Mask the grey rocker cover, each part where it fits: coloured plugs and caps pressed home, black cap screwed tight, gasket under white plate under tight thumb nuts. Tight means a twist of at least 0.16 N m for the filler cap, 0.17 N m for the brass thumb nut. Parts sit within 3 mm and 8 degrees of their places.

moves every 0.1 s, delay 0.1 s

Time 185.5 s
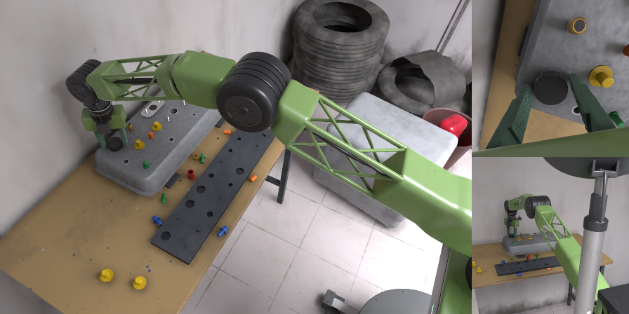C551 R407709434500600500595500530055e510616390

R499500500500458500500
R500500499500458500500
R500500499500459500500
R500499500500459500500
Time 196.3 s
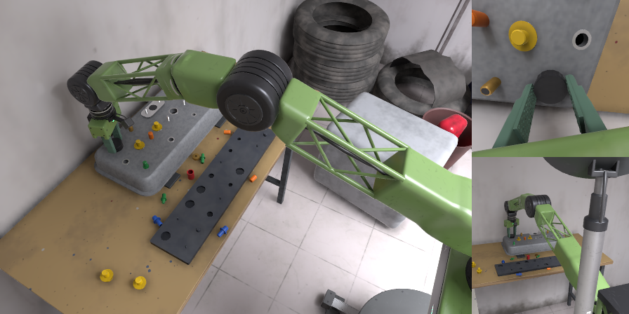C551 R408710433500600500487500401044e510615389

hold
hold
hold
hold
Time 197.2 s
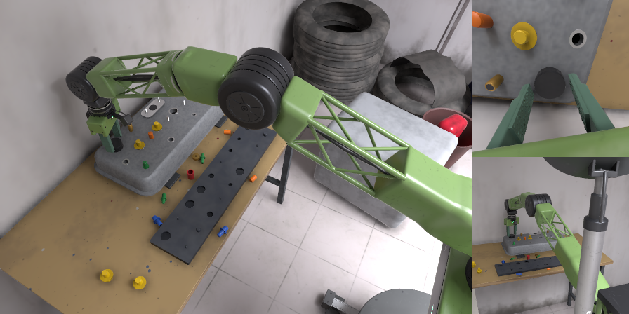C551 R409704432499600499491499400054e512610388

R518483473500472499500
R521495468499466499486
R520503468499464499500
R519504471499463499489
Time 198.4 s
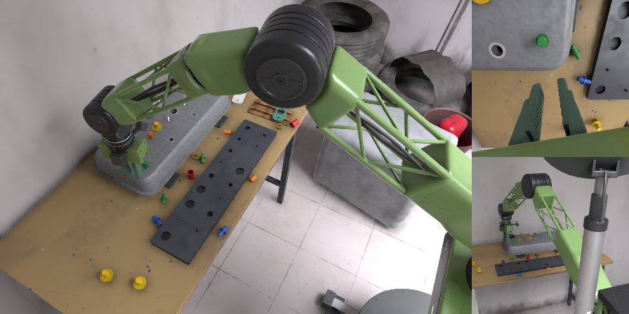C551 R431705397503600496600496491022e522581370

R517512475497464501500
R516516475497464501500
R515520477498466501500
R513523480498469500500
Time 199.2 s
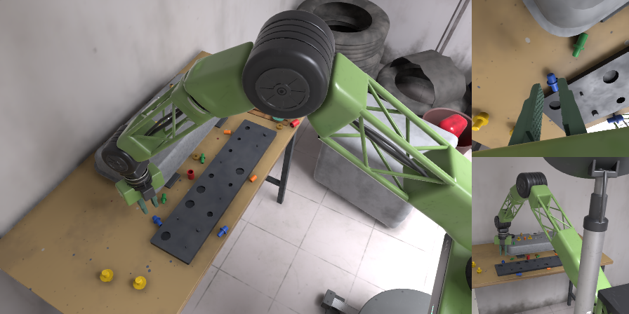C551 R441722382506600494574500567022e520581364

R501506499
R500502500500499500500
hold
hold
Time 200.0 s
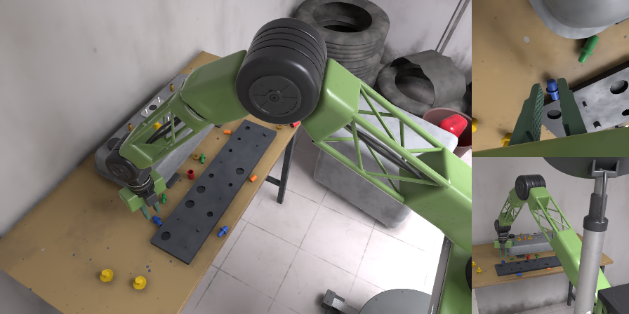C551 R441728382505600494572500569022e518585364

R500513500
R500510500
hold
hold
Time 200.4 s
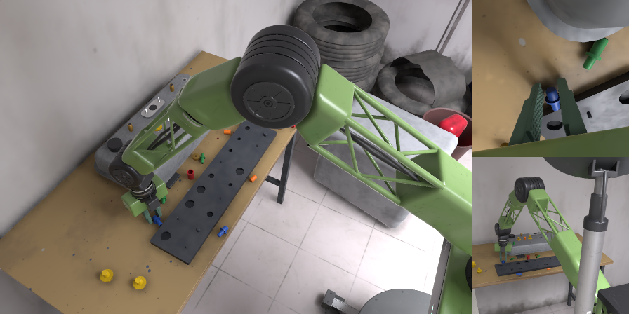C551 R441732382505600494572500569022e516587364

R500500500500500500478
hold
hold
hold
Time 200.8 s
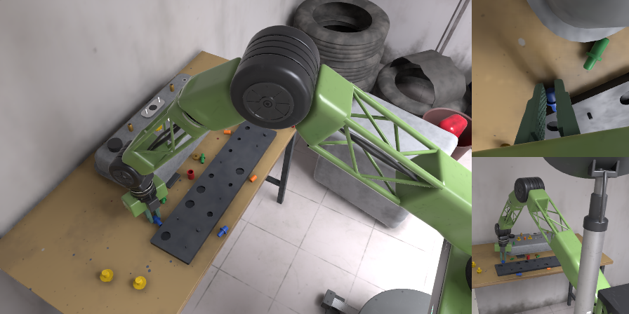C551 R441733382505600494572500569014e516587364

hold
hold
hold
hold
R500494499
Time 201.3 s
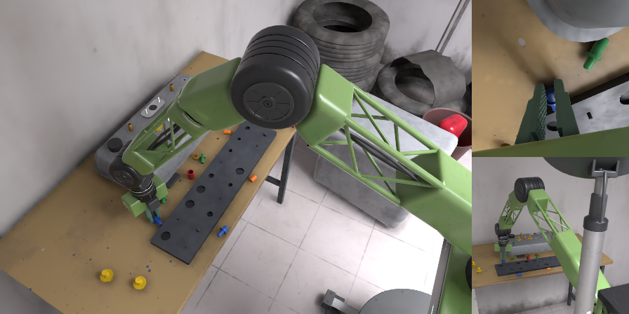C551 R441733382505600494572500569013e516587364

R499486500500502500500
R499473501500508500500
R499464504500515500500
R498455509501524500500
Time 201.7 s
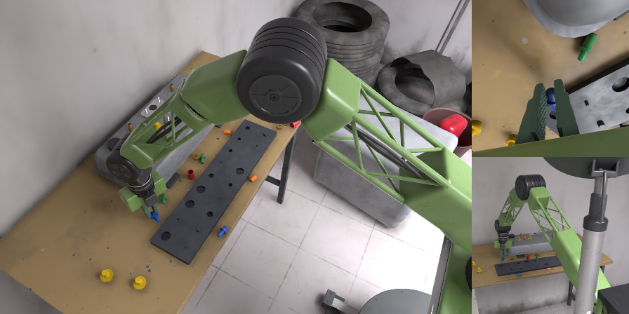C551 R441722382504600493580501560013e520581364

R497453516501531500500
R496459525501534500500
R494468533500534501500
R492479538500535500500
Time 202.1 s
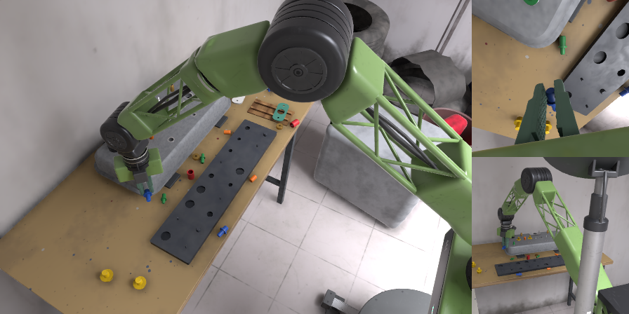C551 R439705392501600493599500517013e528573368

R492488542500535500500
R491497544500535500500
R491500546500534501500
R491504546499531501500
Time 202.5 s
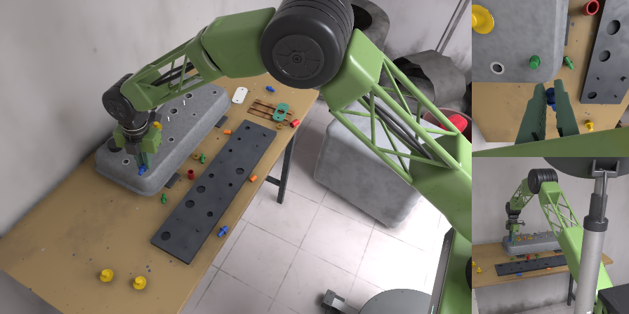C551 R436702411497600493594500466013e528577378

R492508543499527501500
R494513533499520500500
R496517521500513500500
R498515510500507500500
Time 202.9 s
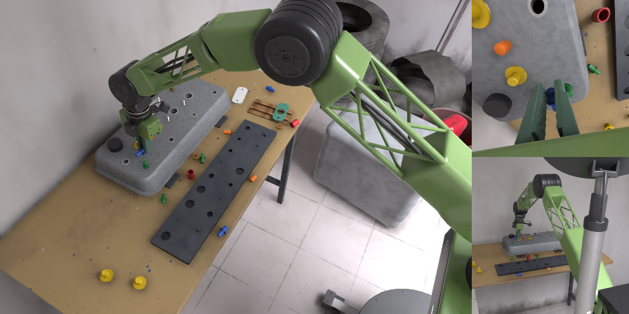C551 R433707425495600493579500438013e526585387

R499510504
R500505501
hold
hold
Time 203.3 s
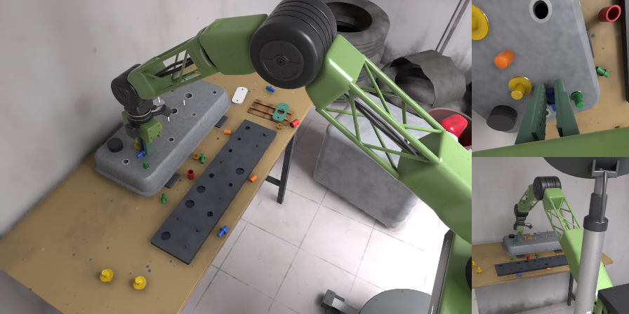C551 R433710426495600493577500437013e526587388

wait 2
R500502500
R500505500501500501500
R500506499
R500505499
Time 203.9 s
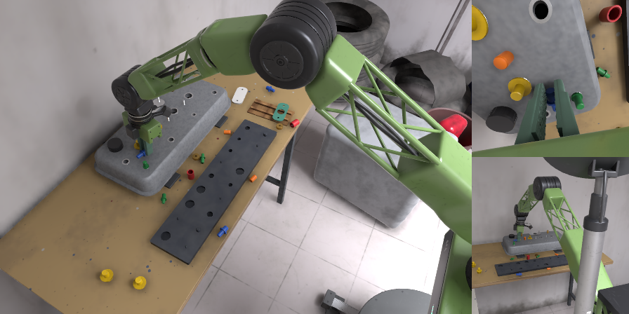C551 R433711426494600494577501437013e525587388

R500504500
R500500500
hold
hold
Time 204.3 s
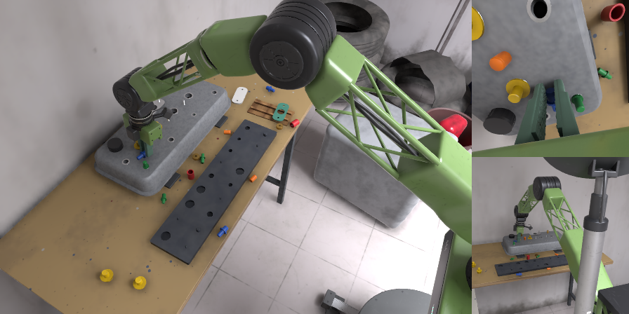C551 R433711426494600494577501437013e525587388

hold
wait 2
R500500500500500500510
hold
hold
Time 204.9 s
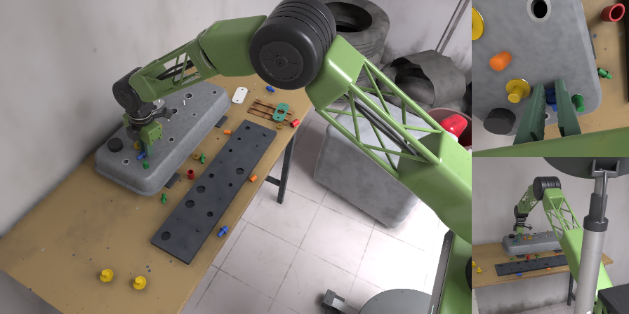C551 R433711426494600494577501437024e525587388

hold
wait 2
R500495501
R500489500500500499500
R499481499503500497500
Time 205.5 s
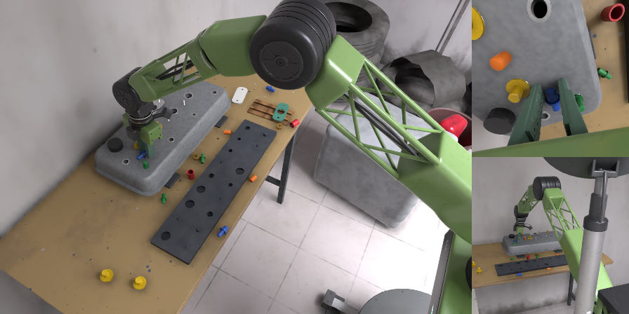C551 R433710426494600494577501437024e526586388

R497477496507500494496
R494481492514500489500
R492489489520500483500
R490496489521500482500
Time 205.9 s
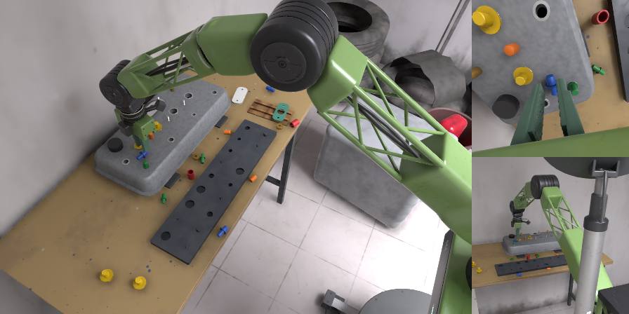C551 R431702424506600508577500437020e521587378

R491497490520500484500
R493499491517501486500
R493502491513500489500
R496506496508500493500
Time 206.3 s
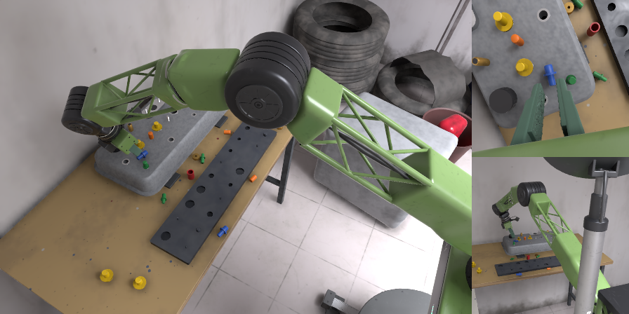C551 R428701420528590533577500436020e511598368

R500506499505500496500
hold
hold
R500499500
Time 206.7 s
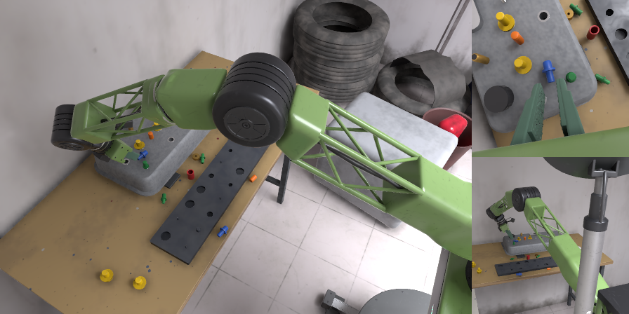C551 R427703419532587539577500436020e509601367

hold
R500502501
R502506503500499500500
R504512505
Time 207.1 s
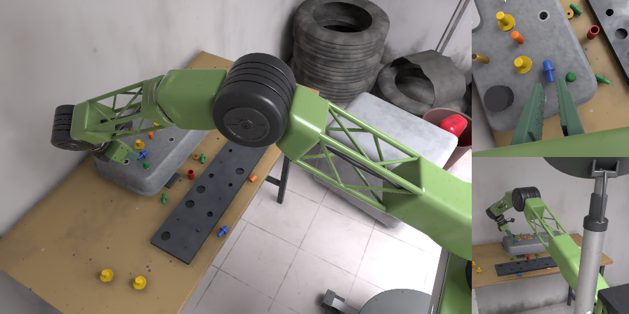C551 R427703419532587539577500437020e509601367

R505514506500499500500
R505514506
R505511505
R503508503
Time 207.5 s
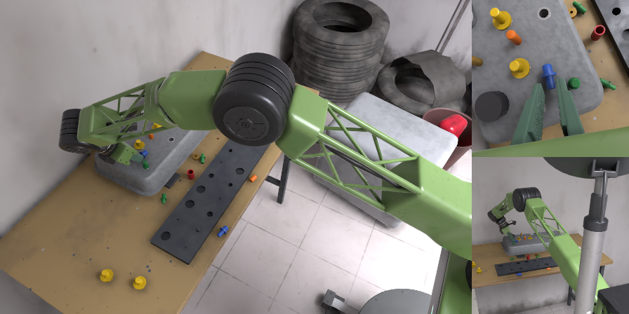C551 R429709422531587539578500438020e509602369

hold
hold
R500500501500500500481
hold
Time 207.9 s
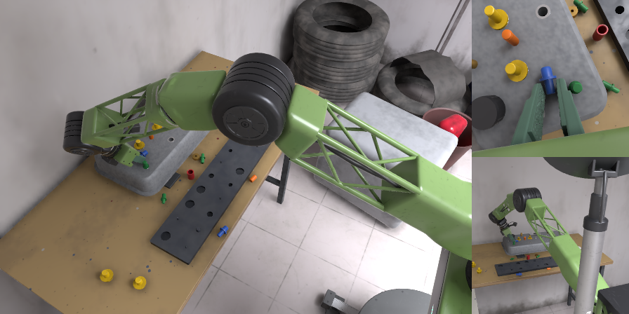C551 R430710422531587539578500438019e509603369

hold
hold
hold
hold
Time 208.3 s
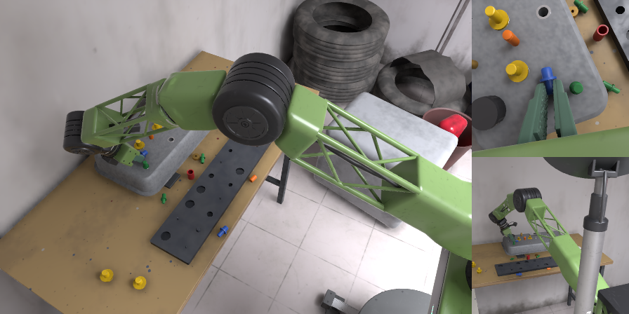C551 R430710422531587539578500438011e509603369

hold
hold
R500495500
R500489500498500501500
R498489498490500505500
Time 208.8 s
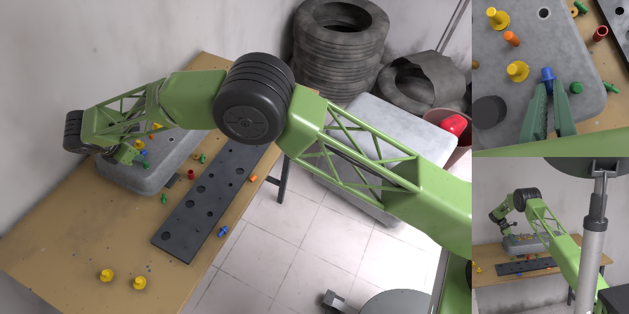C551 R430708422531587538578500438010e509601369

R496492496481499510500
R494495494475499514500
R491495492472498516500
R489494492470498518500
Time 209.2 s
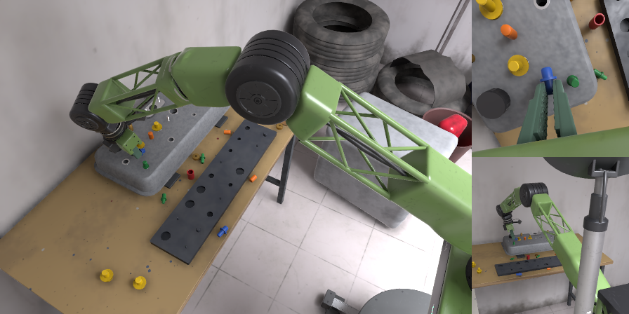C551 R427705420514599509580494440010e517594378

R489494493470498519500
R489494494471498519500
R488494494471498519500
R487494495471498520500
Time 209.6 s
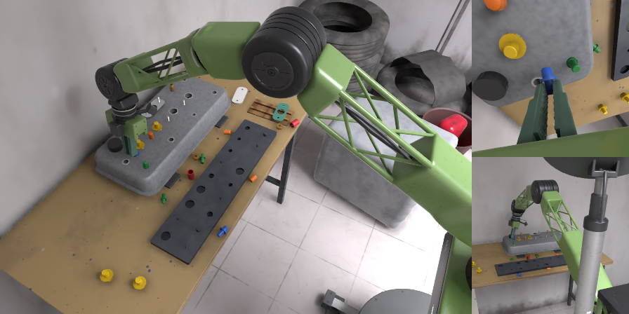C551 R423703417489594468584492446010e523593392

R487493496471498521500
R488494497473499520500
R489496497475499519500
R491497498478499517500
